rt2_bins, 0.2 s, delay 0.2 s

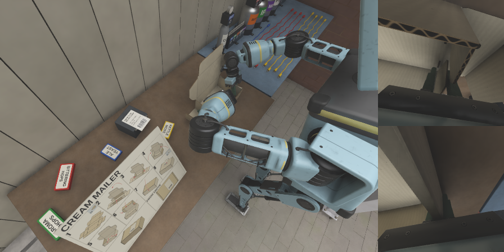R 485 -118 26, -41 -6 -91, 15 -99 0, 9. L 534 130 35, 53 8 -84, -14 99 1, 24. Base. Camera 206 652 858, 31 -41 -86, -71 -70 7

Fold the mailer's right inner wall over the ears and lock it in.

0 128 128 128 128 128 128 244 109 127 158 116 129 152 199 128 128 128
